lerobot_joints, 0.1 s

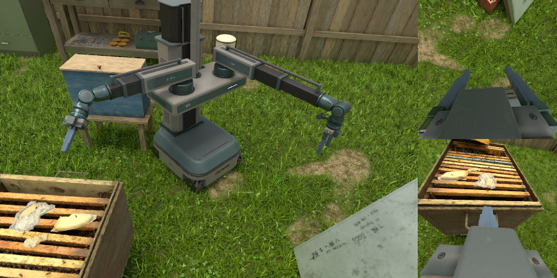R joints 93 69 40 47 -48 -62, 139 -846 700, 50 -70 -51, -79 -61 6, 0. L joints 0 146 196 0 -90 0, 792 170 584, 0 0 -100, 0 -100 0, 80. Torso joints 333. Camera 1083 -970 1436, -54 55 -64, 68 73 5
{"right_j1.pos": 93.4, "right_j2.pos": 68.9, "right_j3.pos": 39.9, "right_j4.pos": 46.8, "right_j5.pos": -47.8, "right_j6.pos": -61.5, "right_grip.pos": 0, "left_j1.pos": 0.0, "left_j2.pos": 146.4, "left_j3.pos": 195.7, "left_j4.pos": -0.1, "left_j5.pos": -90.1, "left_j6.pos": 0.0, "left_grip.pos": 100, "t1.pos": 332.7}

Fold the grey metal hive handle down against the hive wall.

{"right_j1.pos": 93.5, "right_j2.pos": 68.0, "right_j3.pos": 38.9, "right_j4.pos": 48.0, "right_j5.pos": -47.4, "right_j6.pos": -62.4, "right_grip.pos": 0, "left_j1.pos": 0.0, "left_j2.pos": 146.6, "left_j3.pos": 195.9, "left_j4.pos": 0.0, "left_j5.pos": -90.1, "left_j6.pos": 0.0, "left_grip.pos": 100, "t1.pos": 304.7}
